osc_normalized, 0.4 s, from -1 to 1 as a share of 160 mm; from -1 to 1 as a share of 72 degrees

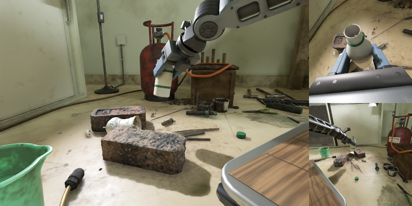R 728 112 228, 80 1 -60, -14 -97 -20, 54. Camera 242 448 291, 83 -49 -27, -52 -85 -2

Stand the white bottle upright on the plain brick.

[-0.296, 0.465, -0.085, -0.117, -0.036, 0.182, -0.03]
